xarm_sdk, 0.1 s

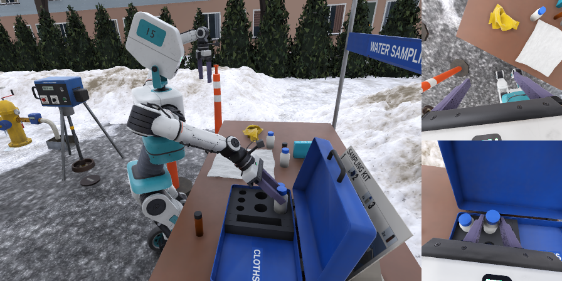R 322 -635 108, 56 -43 -70, -61 -79 0, 44. L 386 213 385, 0 0 -100, 0 -100 0, 128. Base. Camera -165 -1213 667, 34 85 -42, 92 -39 -5
right.set_servo_cartesian([322.1, -635.2, 107.8, -179.9, -45.4, -37.7])
right.set_gripper_position(294)
left.set_servo_cartesian([385.8, 212.5, 384.8, 179.9, 0.0, 0.1])
left.set_gripper_position(850)
base.move(0.0, 0.0, 0.0)

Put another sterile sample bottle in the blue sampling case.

right.set_servo_cartesian([321.3, -634.7, 101.8, -179.9, -45.3, -37.7])
right.set_gripper_position(263)
left.set_servo_cartesian([385.7, 212.6, 384.8, 179.9, 0.0, 0.1])
